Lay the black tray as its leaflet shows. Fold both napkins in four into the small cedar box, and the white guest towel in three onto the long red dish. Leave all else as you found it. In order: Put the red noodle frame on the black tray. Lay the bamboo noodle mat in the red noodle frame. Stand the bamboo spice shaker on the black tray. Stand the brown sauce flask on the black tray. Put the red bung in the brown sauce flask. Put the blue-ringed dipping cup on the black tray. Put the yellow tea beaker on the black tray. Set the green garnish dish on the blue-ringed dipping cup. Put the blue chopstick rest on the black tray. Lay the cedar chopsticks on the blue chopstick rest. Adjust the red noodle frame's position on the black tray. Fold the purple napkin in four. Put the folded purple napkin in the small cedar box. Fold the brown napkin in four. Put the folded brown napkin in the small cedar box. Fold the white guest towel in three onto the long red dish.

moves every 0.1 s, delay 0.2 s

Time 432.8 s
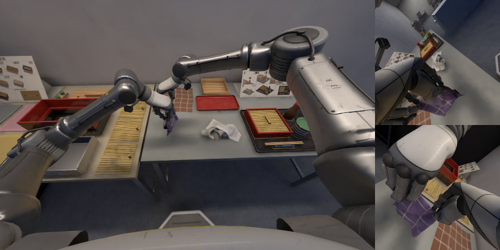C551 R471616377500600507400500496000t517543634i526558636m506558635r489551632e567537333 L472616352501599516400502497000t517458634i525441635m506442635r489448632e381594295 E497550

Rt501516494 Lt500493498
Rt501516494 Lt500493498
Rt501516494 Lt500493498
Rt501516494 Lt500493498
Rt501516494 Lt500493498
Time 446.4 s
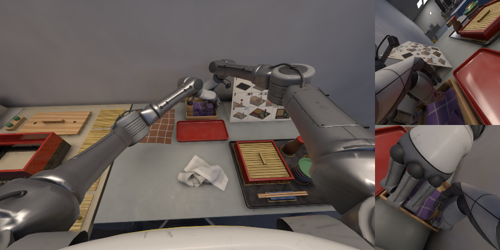C551 R533640418523595521403523501030t515528635i525574635m507574635r489575631e574558332 L533638392521596516402522499028t515471635i525427635m507427635r489426631e446594316 E497550

R495480495500500502500t500498500i500502500 L468485491497491505500
R495483495500502502500 L464491492496489505500
R496487495499505502500 L462495492496489504500
R497491496498507502500 L461497493496489504500
R497494496498507502500 L461498493496489505500
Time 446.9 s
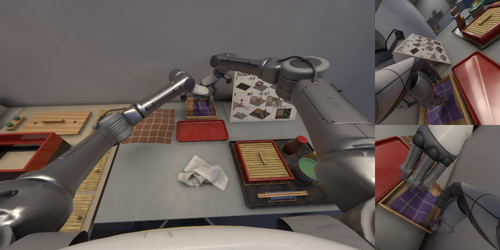C551 R531631417520596520402520503041t514522634i525580635m507580635r489580631e579553331 L518629389510599513402512483041t514478635i525420636m507421636r489420631e431594316 E497550

R497495495499507502500e499497501 L462497493496488505500
R498496495499507502500e500496500 L462497493496488505500
R498496495499507502500 L462497493496489505500
R498496495498507502500 L461499493496489505500
R497495496498507502500 L461499494497488503500
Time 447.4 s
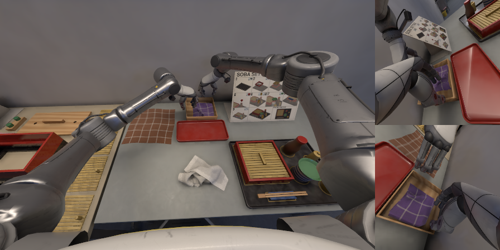C551 R530629415519597515403517516042t514522634i525580635m507580635r489580631e581549331 L496628385499600507408502461042t514478635i525420636m507420636r489420631e415596312 E497550

R498497496499507502500 L461501494497487501500
R498497495499507502500 L461503495497486501500
R498497495499507503500 L461504495498486500500
R498498495499507503500 L461504496499487500500
R499498495499506503500 L461505495499487500500
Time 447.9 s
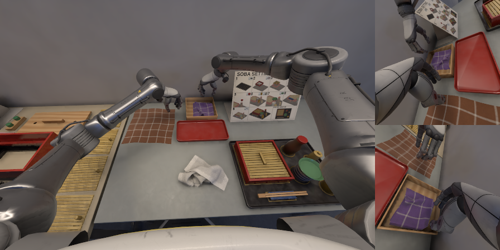C551 R529627413517598509405514528042t514522634i525580635m507580635r489580631e584547330 L475629382495600501420497440042t514478635i525420636m507420636r489420631e401598305 E497550

R499498495500506503500 L461504495498486500500
R499499495500507503500 L461504495498486500500
R498498496499507503500 L461504495498487500500
R498498496499507503500e498497501 L462504496499487501500
R499499495499507503500 L462506496499486501500
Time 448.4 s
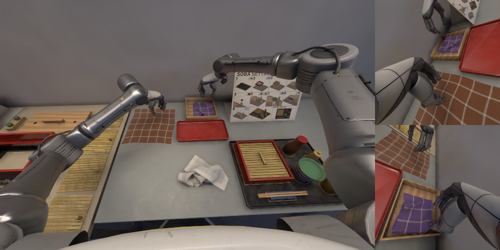C551 R528627411512599506409509540042t514522634i525580635m507580635r489580631e588545329 L453632380496600497438496422042t514478635i525420636m507420636r489420631e388602295 E497550

R499498495499506503500 L464507495499486500500
R499499495499506503500 L466508496500486499500
R499499495500507503500 L468510496502486499500
R500499496500507502500 L470512496503486499500
R499498496499507503500 L472513496504486499500
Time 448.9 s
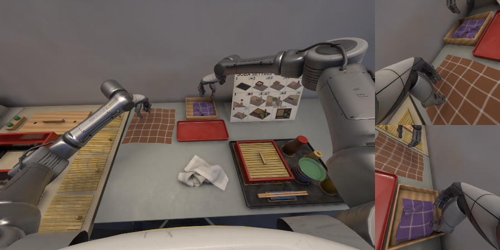C551 R527627409507600503414505551042t514522634i525580635m507580635r489580631e589542328 L434636378498600495461495408042t514478635i525420636m507420636r489420631e380604285 E497550

R498498495499507503500 L473513496504486500500
R499499495499506503500 L474513496503486500500
R500499496500506503500 L475512496503487499500
R500499496500506502500 L478511496503489499500
R499498496500504501500 L483509497502491500500
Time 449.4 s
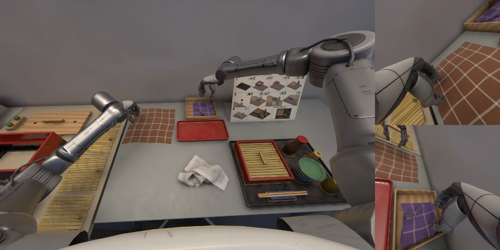C551 R526626408502600500422501562042t514522634i525580635m507580635r489580631e591538327 L418643376501600501487502401042t514478635i525420636m507420636r489420631e376611274 E497550

R500499497500503501500 L488505498502494500500
L494502499501497500500
R500499498 L499500499
hold
hold
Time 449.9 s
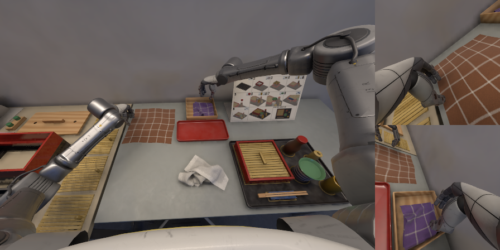C551 R526626407500600500426500567042t514522634i525580635m507580635r489580631e592536327 L411647376502600505499505400042t514478635i525420636m507420636r489420631e376614268 E497550

hold
hold
R501500499 L502499500
hold
L502499500
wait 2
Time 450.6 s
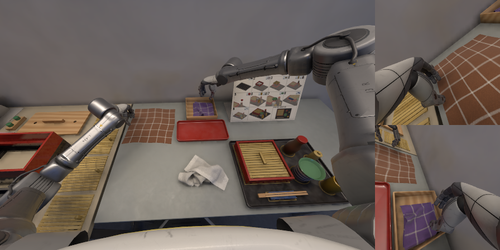C551 R526627407500600500426500567042t514522634i525580635m507580635r489580631e591536327 L412647376502600505499505400042t514478635i525420636m507420636r489420631e376615268 E497550

hold
R501500498500498500500
R501502497499496499500
R501504496499495499500
R500504495499493499500e496510503
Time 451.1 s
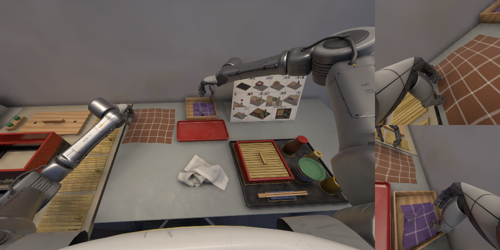C551 R526627407501600500424500565042t514522634i525580635m507580635r489580631e592537327 L412647376502600505499505400042t514478635i525420636m507420636r489420631e376615268 E497550

R500505495499491498500e496512502
R500505494499491498500
R500507494499490498500
R500506495499490497500
R500507494499490497500
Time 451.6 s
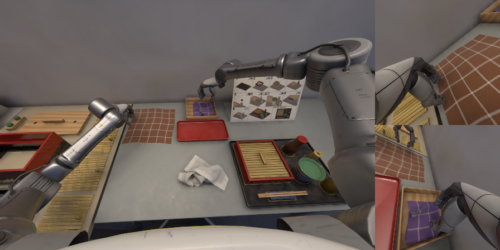C551 R526630405504600498415504553042t514522634i525580635m507580635r489580631e592542327 L412647376502600505499505400042t514478635i525420636m507420636r489420631e376615268 E497550

R500505494499491498500
R501506494499491498500
R501505495499490498500
R500506494499490498500
R500506494499490497500
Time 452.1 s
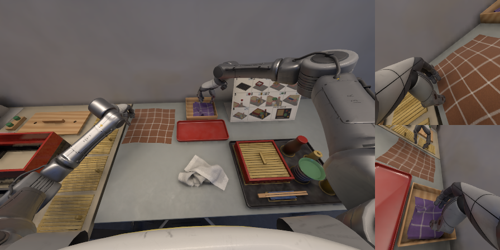C551 R526634403509600498407509536042t514522634i525580635m507580635r489580631e590548328 L412647376502600505499505400042t514478635i525420636m507420636r489420631e376615268 E497550

R500506494499490497500
R501507494499490498500
R500507494499490498500
R501507495499491497500e485507505
R500509495499491497500
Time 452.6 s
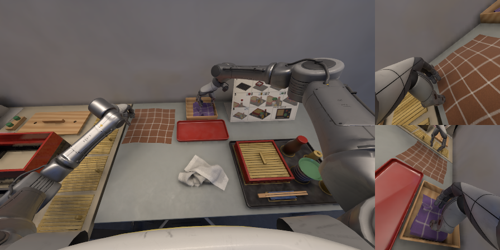C551 R527638400514599498402514517042t514522634i525580635m507580635r489580631e587553329 L412647376502600505499505400042t514478635i525420636m507420636r489420631e376615268 E497550

R499511495500490497500
R499511495500491497500
R499510495500492498500
R500507496500494498500
R500505496500496498500
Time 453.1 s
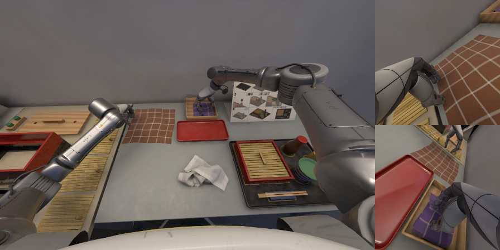C551 R526644398519598500402519500042t514522634i525580635m507580635r489580631e582557330 L412647376502600505499505400042t514478635i525420636m507420636r489420631e376615268 E497550

R500502498500498499500
R501500498
hold
hold
hold
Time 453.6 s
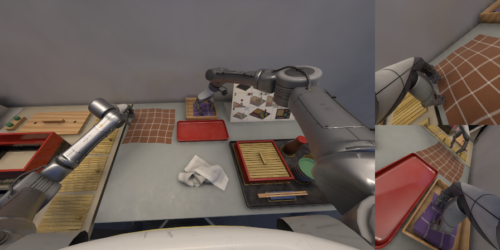C551 R526646397521598501402521494042t514522634i525580635m507580635r489580631e580559331 L412647376502600505499505400042t514478635i525420636m507420636r489420631e376615268 E497550

hold
R500500499
R500502499
R500503499
R499504499
R499504498
R499504498
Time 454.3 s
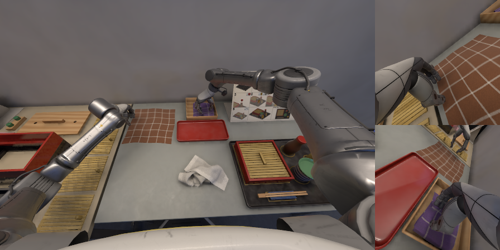C551 R526647398521598501402521495042t514522634i525580635m507580635r489580631e579560331 L412647376502600505499505400042t514478635i525420636m507420636r489420631e376615268 E497550

R499504499501500500500
R499504499
R499504498
R500504498
R500504499
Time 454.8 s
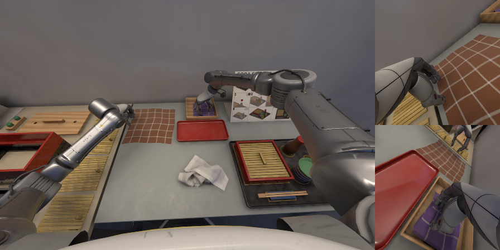C551 R525650398521598501402521495042t514522634i525580635m507580635r489580631e578562331 L412647376502600505499505400042t514478635i525420636m507420636r489420631e376615268 E497550

R499504499
hold
R500500498
hold
hold
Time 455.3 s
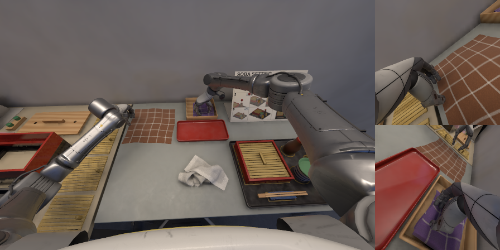C551 R524653398521598501402521495041t514522634i525579635m507580635r489580631e577564331 L412647376502600505499505400042t514478635i525420636m507420636r489420631e376615268 E497550

hold
R500501498
R499503498
R497503498500499500500
R497503497i501503501
R497503497
R497502497i501506501m500502501
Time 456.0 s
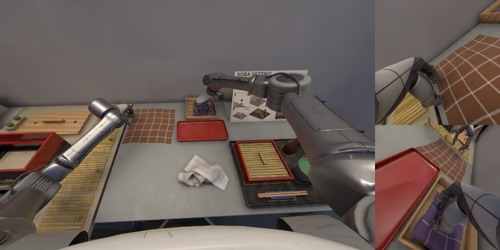C551 R523653398520598502402521494039t514522634i524576635m507578635r489580631e576565331 L412647376502600505499505400042t514478635i525420636m507420636r489420631e376615268 E497550

R496502497i501507501m500503501
R496502497i501508501
R496502497i501508501m500503501
R496502497i501508501
R496502497i501508501m500503501
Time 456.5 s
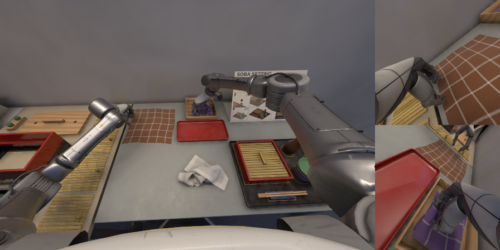C551 R521653397520598502402520494040t514522634i525577635m507579635r489580631e575565331 L412647376502600505499505400042t514478635i525420636m507420636r489420631e376615268 E497550

R496502497i501508501
R496502497m500503501
R496502497i501508501
Ri501508502
Rm500503501
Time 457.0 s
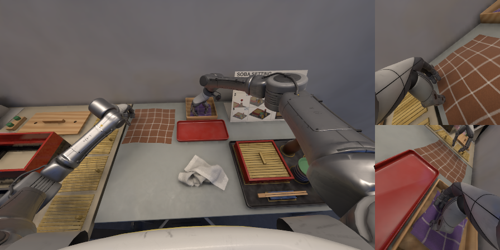C551 R519653397520598502402520494041t514522634i525579635m507580635r489580631e574565332 L412647376502600505499505400042t514478635i525420636m507420636r489420631e376615268 E497550

R500503498
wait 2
R500497498m500501501
R500493498
R499487498i500504500m500499500
R500480497500501499500i499497499m500498499
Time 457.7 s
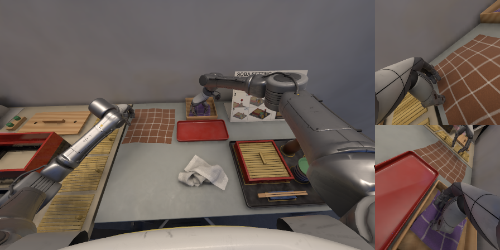C551 R518652397520598501402520494045t514522634i526585637m507582636r489580631e574564331 L412647376502600505499505400042t514478635i525420636m507420636r489420631e376615268 E497550

R500479497500504500500i499494499
R500482497500507502500
R501485498500509503500i500497499
R501488499500509504500
R501489499500509504500e507493499
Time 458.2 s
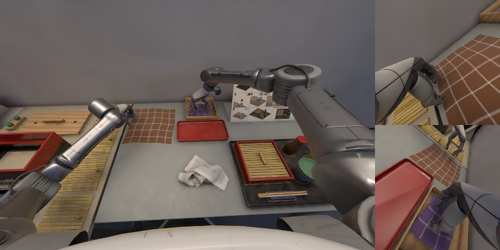C551 R518643396520598500402520501042t514522634i525581636m507580636r489580631e579558331 L412647376502600505499505400042t514478635i525420636m507420636r489420631e376615268 E497550

R500489498501509503500e508490498
R500488498501510503500e508491498
R500488497500510503500
R501489498500509503500
R501490498501509503500
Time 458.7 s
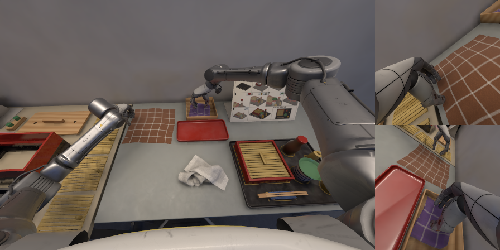C551 R517637396513599498403514519042t514522634i525580635m507580636r489580631e585553330 L412647376502600505499505400042t514478635i525420636m507420636r489420631e376615268 E497550

R500490499501508503500
R500490498501507503500
R501493498500506502500
R500495498500504501500
R500496499500502501500
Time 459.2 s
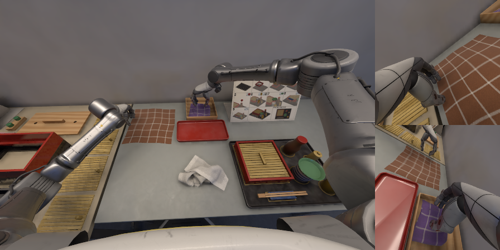C551 R517633395508600497406509534042t514522634i525580635m507580636r489580631e590547328 L412648376502600505499505400042t514478635i525420636m507420636r489420631e376615268 E497550

hold
hold
hold
R497500497501502500500m500499500 Li500501500
R494500496501505501500t500503500i500499500m500498499
R491499495501507501500t500500501m500499500e493493503
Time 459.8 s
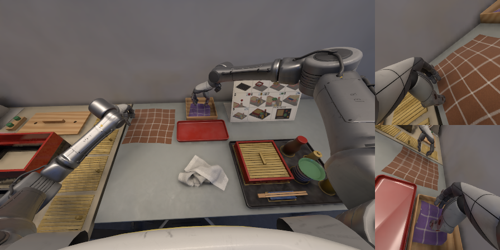C551 R517632395507600497407508537042t514522634i525580635m507580636r489580631e591546328 L412648376502600505499505400042t514478635i525420636m507420636r489420631e376615268 E497550

R488499494501509500500t500503500i500498500m500499500e491490503 L500500499
R485500492501510501500t500499500i500500501m500501500e490489503 L500500499
R484501491501511501500
R484500491501512501500i500501500
R483500491501512502500 L500500499
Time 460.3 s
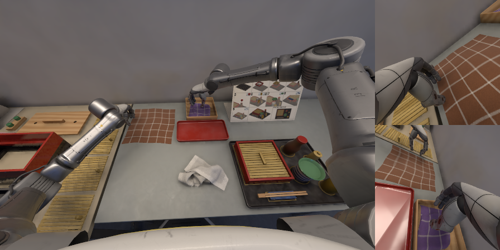C551 R511632393505600497413506550038t514524634i525578635m507579635r489580631e588541328 L412648376502600505499505400041t514478635i525421635m507420636r489420631e376615268 E497550

R484501491501512502500
R484501492501512502500 L501500499
R484500492501512502500
R484500492501512501500 L500500499
R483501491501511501500e491513504
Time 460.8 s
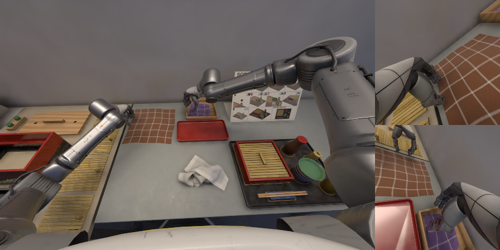C551 R501633389503600498427504568041t514522634i525579635m507580635r489580631e587543329 L412648376502600505499505400041t514478635i525421635m507420636r489420631e376615268 E497550

R483501492501511502500 L500500499
R484500492501512502500
R484501492501512501500
R484502492501512501500 L501500499
R483504491501512501500
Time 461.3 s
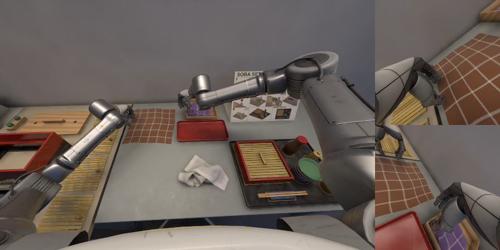C551 R492633385500600499444501583041t514522634i525579635m507580635r489580631e584551330 L411649376502600505499505400041t514478635i525421635m507420636r489420631e376615268 E497550

R484506491501512501500
R484508491501511501500 L500499499
R484508491501511501500
R485509491501512500500e476513503 L500500499
R485510490501512500500e477511502
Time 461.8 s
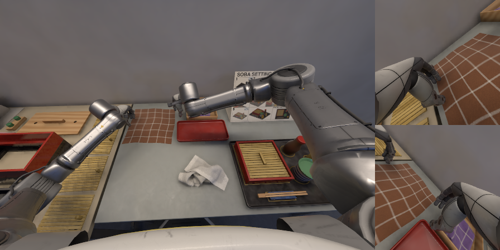C551 R483636381498600500464499593041t514522634i525579635m507580635r489580631e576559332 L411649376502600505499505400041t514478635i525421635m507420636r489420631e376615268 E497550

R484508491501512501500
R484509491501512501500 L501499499
R485510491501511500500 L501500499500501500500
R488513493501510500500
R492517495501510500500
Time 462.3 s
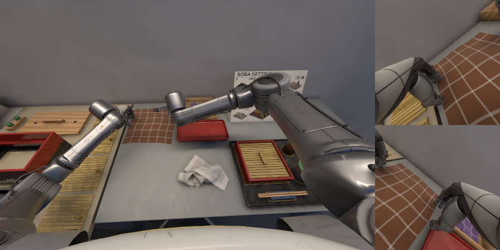C551 R474641377497600502486497599041t514522634i525579635m507580635r489580631e564567333 L411649376502600505499505400041t514478635i525421635m507420636r489420631e377615267 E497550

R496516496501507500500
R498512497501505500500
R500507498
L501499499
hold
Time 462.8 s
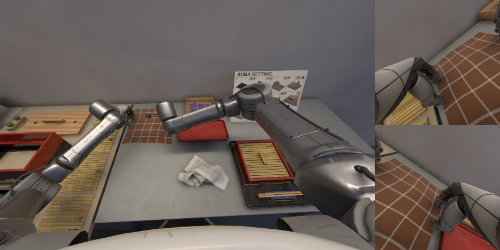C551 R469649375497600504502496600041t514522634i525579635m507580635r489580631e555575331 L411650376502600504498505400041t514478635i525421635m507420636r489420631e377615267 E497550

hold
hold
hold
R502499501
hold
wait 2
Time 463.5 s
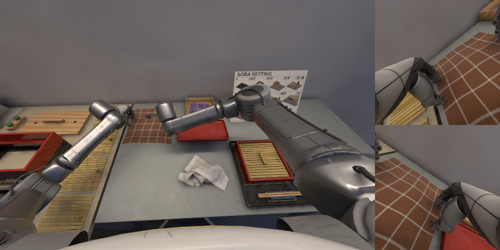C551 R469650375497600504502496600041t514522634i525579635m507580635r489580631e555575331 L411650376502600505498505400041t514478635i525421635m507420636r489420631e377615267 E497550

R501500498 L501500499
R501502498 L502502499
R501505498 L502505499
R501507499e497502499 L502507499499500500500
R501508498500500501500 L502508498
R501507498 L502508498499500501500
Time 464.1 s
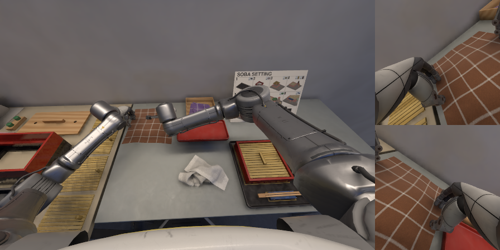C551 R469652375497600504502496600041t514522634i525579635m507580635r489580631e555576331 L412652376502600504498504400041t514478635i525421635m507420636r489420631e377616267 E497550

R502505498 L502506498
R502503499 L502503499
hold
hold
L501499499
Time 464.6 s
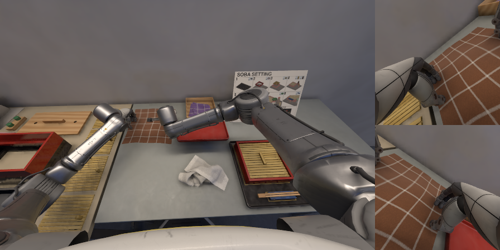C551 R469656375497600504502496600041t514522634i525579635m507580635r489580631e555578330 L412656376501600503498503400041t514478635i525421635m507420636r489420631e378617267 E497550

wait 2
R501500499 L501500499
R501502499 L501502499
R501503499499500500500 L501503499
R500503499 L501504499
R500503500 Lt500499500
L501503500
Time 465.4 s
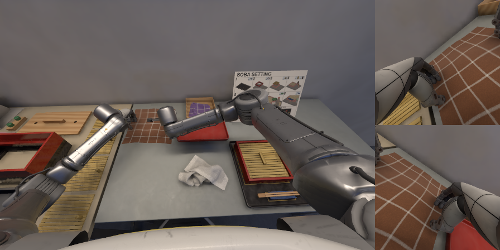C551 R469656375497600503502497600040t514523634i525579635m507580635r489580631e554579330 L412656376501600503498503400041t514478634i525421635m507420636r489420631e378617268 E497550

Lt500499499
hold
R501503499
hold
Rt500501500i500498500m500499500r500499500 Li500502500m500502500r500501500
Rt501504500i500495500m500495500r500496500 Lt501496501i500505500m500505500r500505500
R501502499r500496500 Li500505500m500505500
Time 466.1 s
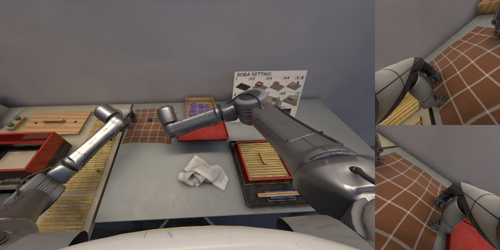C551 R469656375497600503502497600041t514522634i525579635m507580635r489580631e554579330 L412656377501600502498503400042t514479634i525421635m507421635r489420631e378617268 E497550

Ri500495500m500495500r500496500 L501503499i500505500m500505500r500505500
Rt501503500i500495500m500495500r500496500 Lt501494500i500505500m500505500r500505500
Rt500503500i500495500m500495500r500496500 Lt501493500i500505500m500505500r500505500
Rt501503500i500495500m500495500r500496500 L501503500i500506500m500505500r500505500
Rt501504500i500495500m500495500r500496500 Lt501492500i500506500m500505500r500505500
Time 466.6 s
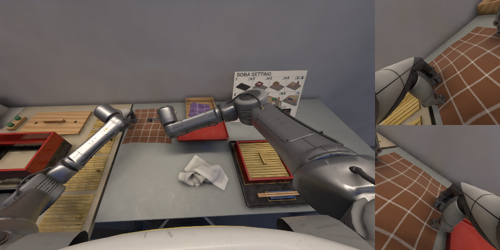C551 R469656375497600503502497600030t514525634i525571635m507572635r489574631e554579331 L412656376501600502498502400032t514478635i525429636m507429636r489428631e378617268 E497550

Ri500495500m500495500r500496500 Lt501492500i500506500m500506500r500505500
Rt501504500i500495500m500495500r500496500 L501503499t502491499i500505500m500506500r500505500
Rt501504500i500495500m500495500r500496500 Lt502490499m500505500r500505500
Rr500496500 Lt501491500r500504500
R501503500t501504501r500496500 L501502500t501493500
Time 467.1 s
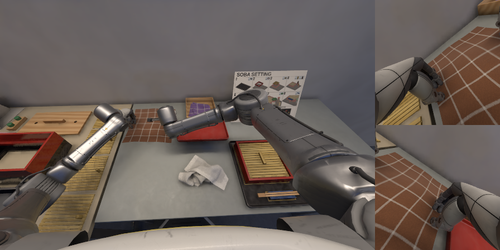C551 R469656375497600503502497600018t515529634i525563636m507564635r489567631e554579330 L412656376501600502498502400016t515470635i525438636m507438636r489436631e378617268 E497550

Rt501504501r500496500 Lt501493500
Rt501505500 Lt501494499
R501503500t501507500 Lt501495499
Rt501507500 L500503499t501495499
R501502500501500500500t501506499i499496499m500498500r500498500
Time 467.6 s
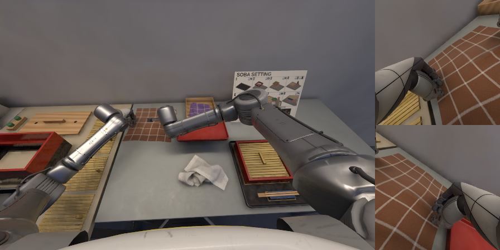C551 R469656375496600503502497600010t516534634i525561636m507561635r489562631e554579331 L412656377501600503498503400006t516462635i525439636m507440636r489439631e379617268 E497550

Rt502516494i498489496m500494498r500494500 L501503499
R501503499t502521491i498486495m499492497r500492500
Rt501514495i499491497m500495498
R501502499t500510496i499493498m500498499 Lm500499500
Rt500507498i499495499
